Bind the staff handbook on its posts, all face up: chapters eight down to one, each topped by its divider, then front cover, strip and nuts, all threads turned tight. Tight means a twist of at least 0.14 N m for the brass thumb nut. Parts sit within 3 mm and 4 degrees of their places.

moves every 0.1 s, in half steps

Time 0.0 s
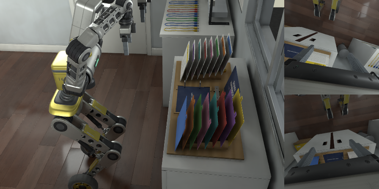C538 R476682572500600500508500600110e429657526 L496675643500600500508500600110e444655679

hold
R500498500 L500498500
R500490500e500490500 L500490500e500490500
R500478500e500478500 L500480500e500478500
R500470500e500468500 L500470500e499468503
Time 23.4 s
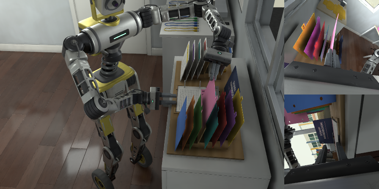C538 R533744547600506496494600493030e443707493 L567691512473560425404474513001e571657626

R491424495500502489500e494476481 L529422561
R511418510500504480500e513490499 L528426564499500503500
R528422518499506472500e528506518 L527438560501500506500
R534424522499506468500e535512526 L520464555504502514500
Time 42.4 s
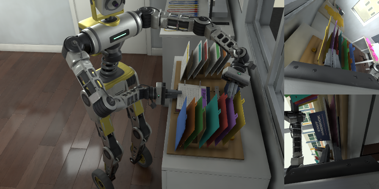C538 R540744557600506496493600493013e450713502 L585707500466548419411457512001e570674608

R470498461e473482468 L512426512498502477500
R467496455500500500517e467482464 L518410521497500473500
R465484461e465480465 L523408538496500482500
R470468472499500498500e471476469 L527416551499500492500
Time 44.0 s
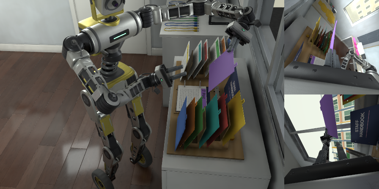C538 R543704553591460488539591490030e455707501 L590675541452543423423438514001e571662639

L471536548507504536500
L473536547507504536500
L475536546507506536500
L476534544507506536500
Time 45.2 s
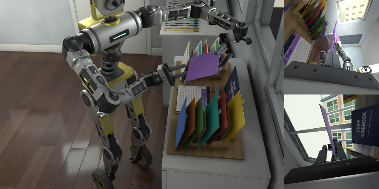C538 R547702553591460488539591490030e457706502 L579688559432521430461409510001e568670650

R538482496
R523490497
hold
R500500500
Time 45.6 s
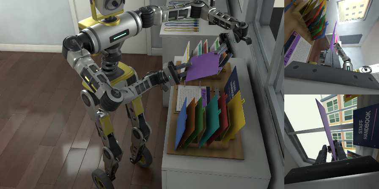C538 R553699552591460488539592490030e460704503 L579688559432521430461409510001e568670650

R500500500500500500470
hold
hold
hold
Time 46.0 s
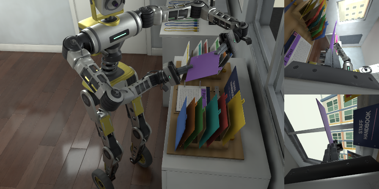C538 R553699552591460488539591490000e460704503 L580689559432521430461409510001e568670650

L500500500500500500516
hold
hold
hold
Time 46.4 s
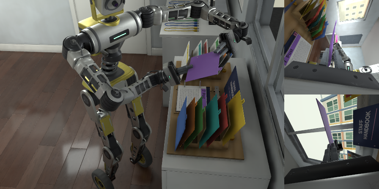C538 R553700552591460488539592490000e460704503 L580688559432521430461409510017e568670650

R496502502 L501500502
R486512504501500502500 L514496516
R476528506501498506500e489506494 L525492533501500497500e498490505
R474546505501496517500e484504488 L522490545502502490500
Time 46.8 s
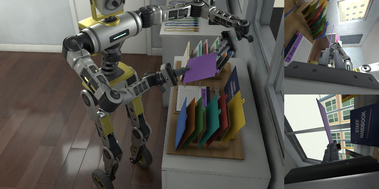C538 R549704553592463489536593491000e458705503 L583687563432523430459409510017e568669651

R477562503500496529500e477504484 L512488552503506483500
R477568503499494533500e477502484 L496492554507510477500
R479570503502494534500e477500484 L481496552509512472500
R479568503502494534500e481500487 L475498548510512469500
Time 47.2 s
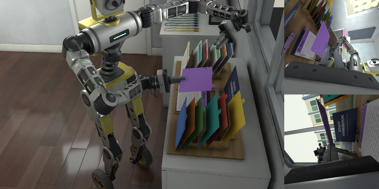C538 R544719554599488493511599493000e453706499 L581686575434540437443418508017e565667658

R479566503501494532500e485498487 L473496549510514469500
R483552501501496526500e491496489 L476496550510514469500
R488534503499496518500 L476496550510514469500
R495518502500498509500 L476496550509512470500
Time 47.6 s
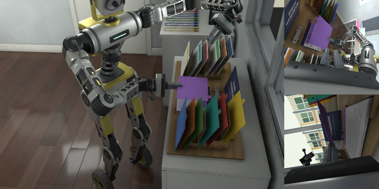C538 R541729554600505496494600493000e451705497 L576685586440560447426433509017e561666666

L479498546509512470500
L484498538507510477500
L489498525504508485500
L494498511503504492500
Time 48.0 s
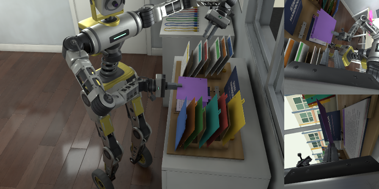C538 R541729554600506496494600493000e451705497 L573685593447571453417446512017e557666671

hold
L500500500
hold
R501502502 L501500502498500501497
R503512512500498500500 L516502512495498498500
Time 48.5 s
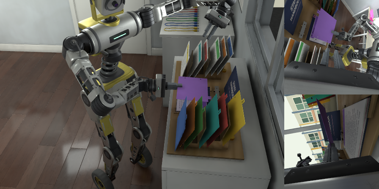C538 R541730555600506496494600493000e451706497 L573685594447571453417446512014e556666672

R503524523 L535506526489496494500
R504526518 L555510541483494490500
R501522506 L571512552479492487500
R500520500 L577512556477490488500
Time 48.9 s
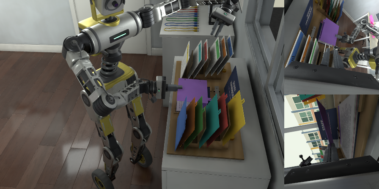C538 R541735558600506497494600493000e452709500 L586687604456567441412454514014e553667675

R500518500 L577512556477490488500
R500510500 L580512557476490486500
L580512557476490486500
L577510556476490486500
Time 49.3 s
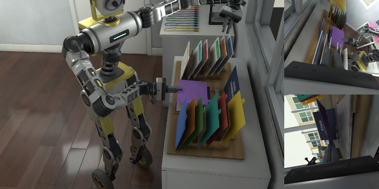C538 R541737558600506497494600493000e451710501 L604689616467558426407466515014e553668676

L572510554479490487500
L558508542483492490500
L541504528488496492500
L521502513
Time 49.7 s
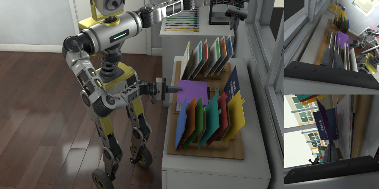C538 R541737558600506497494600493000e451710501 L615691625474551418404474514014e557667671

L505502502499498498500
L500500500
L498500501500500500500
hold
R500502500 L500502500501500502500
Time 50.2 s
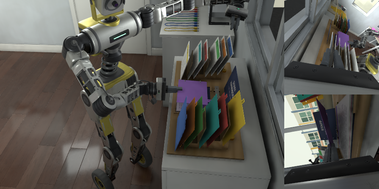C538 R541737558600506497494600493000e451710501 L615691625475551418404474513014e557667671

R500514500 L498512501501500508500
R500526500 L496524500502500514500
R500532500e501506508 L493536499503500521500
R500534500 L489546500504500524500
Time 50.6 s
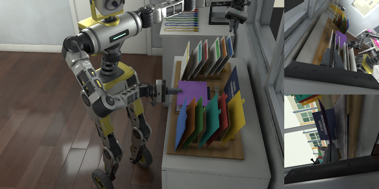C538 R541740558600504497496600494002e451712502 L614695625470549419407464513014e559668668

R500526500 L488546503502500519500
L486540502500500509500
L486534502501500502500
L486530502
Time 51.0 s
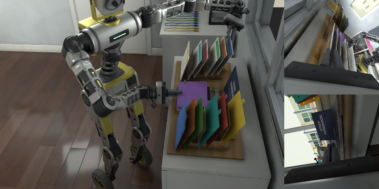C538 R541742558600503497497600495003e451713503 L612704625465547419411456513014e559669669

L492518501
L498506501
hold
R498510501497498508510 L503500501501500502486
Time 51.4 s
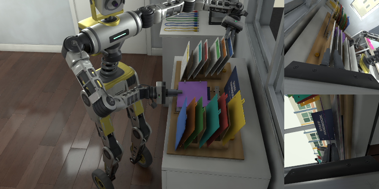C538 R541742558600503497497600495003e451713503 L610707626465547419411456512014e558670670

hold
R500506500496500506500
hold
R497500499 L497496499499500498500
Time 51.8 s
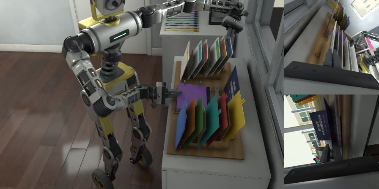C538 R541743558600506497494600493013e451712503 L610707626466548419411456512003e558670670

R489500485 L500476496499500494500
R478500470 L505452491498500486500
R469498459 L509428485496500480500
R465496456500500500517e467480464 L509412476495500478500
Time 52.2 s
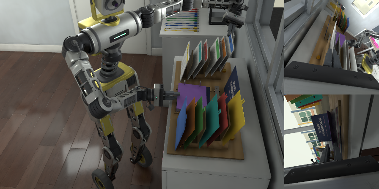C538 R537743552600506497494600493013e446711498 L611697624470550419407466513003e556668673

R466484463 L510412458496500482500
R470468472 L511418441
R482446484499502494500 L510424428
R497428497499504487500e499482487 L509428426e525480463
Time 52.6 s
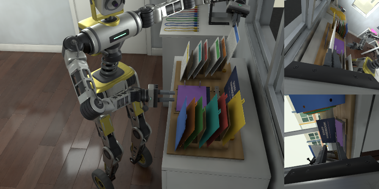C538 R531736546600504497496600493030e440706491 L614679612474551418405473513003e558666669

R514426511499504478500e519492503 L507434427
R530426518500506470500e530508519 L500442430500500504500
R533430520501506467500e534516527 L484472433502502514500
R533430520499506468500e537512530 L471498439502502523500
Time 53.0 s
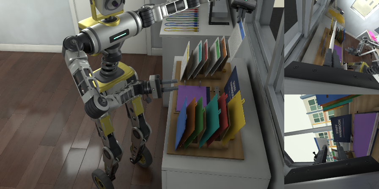C538 R536720549598484493516598492030e446706494 L613668596471551419406468514003e563662661

R531432521499508468500e540510531 L458520444505504531500
R529436520500506470500e540508531 L450530446506504534500
R522450514500504476500e530504524 L450534446506504534500
R515466509500504485500 L450534446505504535500
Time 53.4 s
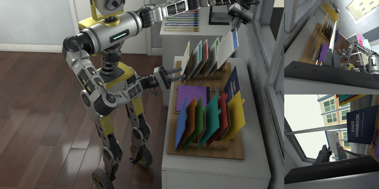C538 R542706553592463489536593491030e454708500 L603673583457546422417446514003e564663660

R507482506499502492500 L448534446505504537500
L448534446507504536500
L450532446506504534500
L451532447506504534500
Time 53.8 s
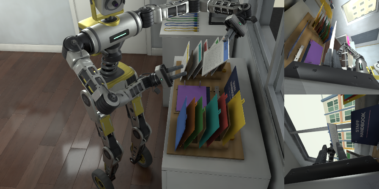C538 R543704554591459488540591490030e455708502 L591681571443535426436424513003e566666657

L452532447506504534500
L453530449506504534500
L463524460506504528500
L474516472504502518500
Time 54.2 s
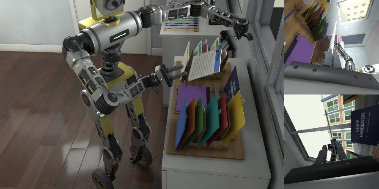C538 R543704554591459488540591490030e455708502 L582687561434525429455411511003e568669651

L487508486501500508500
L497502497499500503500
hold
hold
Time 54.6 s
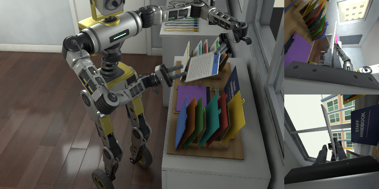C538 R543704554591459488540591490030e455708502 L580689559433521429461409510003e568670650

R519492498
R537482495
R543480494
R540484496
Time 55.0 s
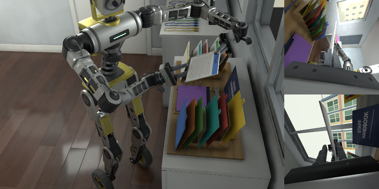C538 R548701553591459488540591490030e458706503 L580689559433521429460409510003e568670650

R523490498
hold
hold
R500500500500500500470
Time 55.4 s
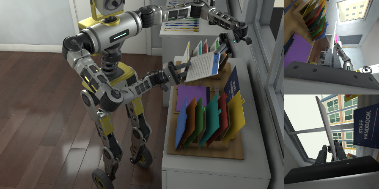C538 R552699552591459488540591490030e460705503 L580689559433521429460409510003e568670650

hold
hold
hold
L499500498500500500514
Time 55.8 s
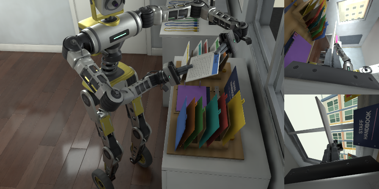C538 R553700552591459488540591490003e460705503 L580689559433521429461409510003e568670650

hold
L500500500
hold
R496502500 L502500504
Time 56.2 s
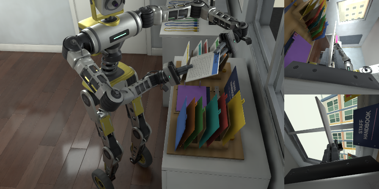C538 R552700552591459488540591490003e460705503 L580689559433521429461409510017e568670650

R486512502501500502500 L514496516
R476526506501498508500 L524490531501500497500
R474546505501496517500e482504488 L522488545503504492500
R477564503500496529500e479500483 L513488553504508485500
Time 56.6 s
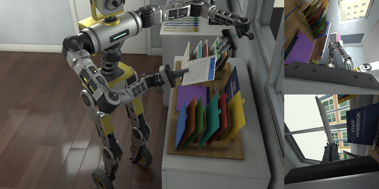C538 R548708553594469490530595491003e457706502 L584687566432525431457410510017e567669652

R479568503499494533500e479500483 L496494554507510477500
R479570503502494534500e479500483 L481496552509512470500
R477568503502494534500 L474496551510512467500
R478564505501494532500 L475496548510512469500
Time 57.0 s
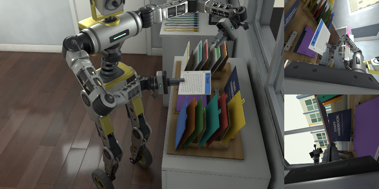C538 R543723554600495494505600493003e452707498 L580686578435545439438422508017e564667660

R484552503500496524500 L475498548510514469500
R489536500499496518500 L476498550510514469500
R494518501 L476496550509512470500
L477496547509512472500
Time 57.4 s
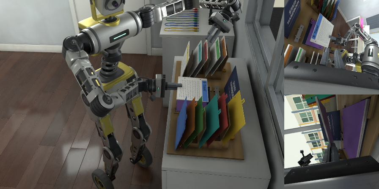C538 R541730554600506497494600493003e450706497 L574685589442564449422438510017e559666668

L484496538507510477500
L489498525506508484500
L494498511
L499500503
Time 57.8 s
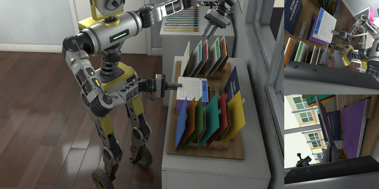C538 R541730554600506497494600493003e450707497 L572684593447571454417445511017e557666671

L500500500500500500500
hold
R501500502 L498500496
R503508512 L492504477497500499500
R503514521 L483510453496500495500
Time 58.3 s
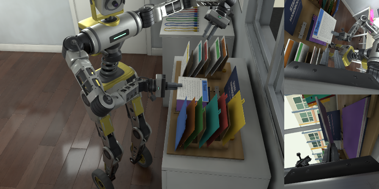C538 R541730556600506497494600493003e450707498 L572685591447571453417446512017e557666671

R502518519e512510517 L476516430495498493500
R502518510 L469518411492496492500
R500518504 L468520403491496491500
R501516502 L467520401491496491500e523490457
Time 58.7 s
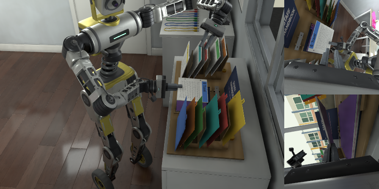C538 R541734558600506496494600493003e452709501 L565689573453572449413452513017e561665665

R500512500 L467520401491496491500e525484452
R500510500 L468518403491496491500e525486447
L468518403491496491500e525494443
R500502500 L467520401491496491500e525494432
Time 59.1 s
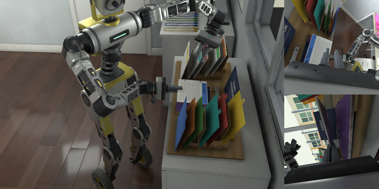C538 R541737558600506496494600493003e452711501 L559693554458572444410458513017e567663653

L467520401490498491500
L469520400490496491500
L469520400491496491500
L467520401491496489500
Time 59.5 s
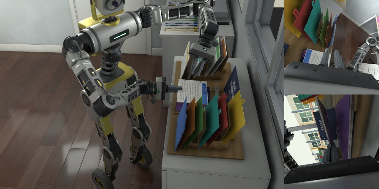C538 R541737558600506496494600493003e452711501 L551698529464570438407466514017e571662635

L470518402491496489500
L470518406491496491500e499492418
L476516425493496494500e494488433
L486508447496498495500e494494452
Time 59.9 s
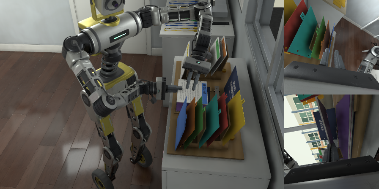C538 R541737558600506496494600493003e452711501 L544702511470569434405472514017e571660618

L494502472497498497500
hold
hold
hold
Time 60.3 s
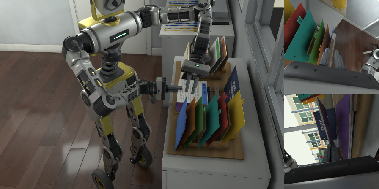C538 R541737558600506496494600493003e452710501 L543702506472568432405474514017e571660614

R500514500 L495524502
R500526500 L488546503
R498532501 L486558502
R500526500 L485558500
